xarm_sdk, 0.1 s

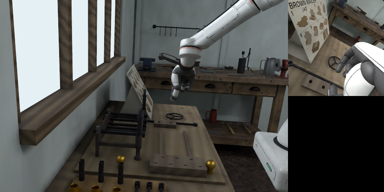R 520 -310 161, 13 -3 -99, 4 -100 4, 24, tips 23 31 158, 25 91 157, 9 62 105, -14 57 94, -31 56 84. Base. Camera 476 891 481, 15 -96 -26, -98 -16 5
arm.set_servo_cartesian([519.9, -310.2, 160.8, 177.9, -7.5, 2.4])
arm.set_gripper_position(151)
arm.move_thumb(22.7, 30.8, 158.5)
arm.move_index(24.6, 90.7, 157.0)
arm.move_middle(8.6, 61.8, 105.4)
arm.move_ring(-13.8, 57.0, 93.8)
arm.move_little(-30.7, 55.7, 84.2)
base.move(0.0, 0.0, 0.0)

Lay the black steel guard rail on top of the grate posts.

arm.set_servo_cartesian([510.6, -320.6, 146.2, 176.9, -8.4, 1.5])
arm.set_gripper_position(80)
arm.move_thumb(24.7, 40.8, 154.5)
arm.move_index(25.6, 84.7, 157.0)
arm.move_middle(8.7, 61.4, 105.9)
arm.move_little(-30.4, 55.6, 84.2)
base.move(-0.1, 0.0, 0.0)
